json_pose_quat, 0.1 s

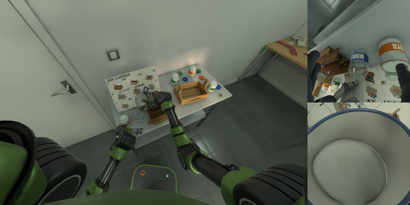R 609 137 145, 61 59 -52, 75 -23 62, 92, tips 0 -54 145, 12 54 147, -12 56 147. L 376 189 130, 53 -16 -83, 21 98 -5, 126, tips 0 75 145, 12 -74 147, -12 -74 147. Base. Head 6 55. Camera 105 9 858, 56 6 -82, 10 -99 0
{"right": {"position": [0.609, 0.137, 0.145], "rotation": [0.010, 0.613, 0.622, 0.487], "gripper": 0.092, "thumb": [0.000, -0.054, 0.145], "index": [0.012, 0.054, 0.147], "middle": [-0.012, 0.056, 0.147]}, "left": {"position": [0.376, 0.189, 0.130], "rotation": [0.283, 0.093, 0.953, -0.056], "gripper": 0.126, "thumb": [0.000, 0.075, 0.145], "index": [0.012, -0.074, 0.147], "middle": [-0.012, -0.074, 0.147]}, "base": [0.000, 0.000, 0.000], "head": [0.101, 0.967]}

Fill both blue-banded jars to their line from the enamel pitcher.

{"right": {"position": [0.609, 0.136, 0.144], "rotation": [0.051, 0.586, 0.628, 0.509], "gripper": 0.078, "thumb": [0.000, -0.014, 0.139], "index": [0.012, 0.023, 0.145], "middle": [-0.012, 0.022, 0.144]}, "left": {"position": [0.376, 0.190, 0.130], "rotation": [0.283, 0.093, 0.953, -0.055]}}
